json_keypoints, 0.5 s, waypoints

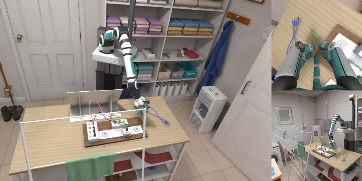R 550 452 130, 4 45 -89, 9 -89 -45, 29, tips 0 -22 146, 22 -7 147, 14 18 147, -14 18 147, -21 -7 146. Base. Camera 1650 431 1096, -82 -5 -57, -14 98 12
{"arm": {"points": [545.7, 397.7, 237.3, 547.7, 473.9, 141.4, 552.3, 429.9, 119.3], "thumb": [0.0, -22.5, 146.5], "index": [21.6, -7.1, 146.8], "middle": [13.5, 18.3, 146.8], "ring": [-13.7, 18.4, 146.6], "little": [-21.4, -7.2, 146.4]}, "base": [0.0, 0.0, 0.000]}

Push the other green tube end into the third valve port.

{"arm": {"points": [545.1, 425.1, 157.5, 549.3, 520.1, 80.2, 547.4, 481.4, 48.7], "thumb": [0.0, -22.7, 146.7], "index": [22.0, -6.9, 146.8], "middle": [13.9, 18.6, 146.7], "ring": [-13.8, 18.7, 146.7], "little": [-21.8, -7.4, 146.6]}, "base": [0.0, -0.1, 0.000]}
